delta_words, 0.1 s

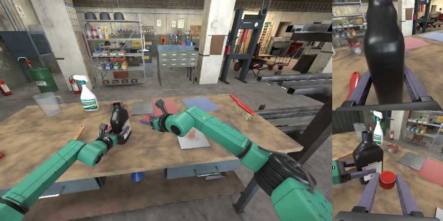R -93 351 490, -64 38 67, 73 0 69, 38. L -241 435 532, 16 21 96, 99 0 -16, 57. Camera 513, 0 52 85, 100 0 0

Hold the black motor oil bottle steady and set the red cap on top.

R left 36 up 40 away 9 ccw 3 close 38 L right 0 tipaway 0 close 10
